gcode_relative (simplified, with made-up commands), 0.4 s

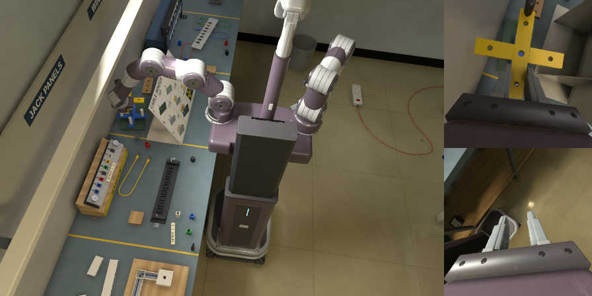R 303 -186 193, 34 37 -87, 73 -68 -1, 36. L 147 652 215, 55 9 -83, 16 -99 0, 27. Base. Camera -970 136 1553, 57 2 -82, 11 -99 6

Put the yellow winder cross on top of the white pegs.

T2 G91 G1 X1.8 Y-18.4 Z-68.4 A0.0 B1.3 C-0.2 S0.0
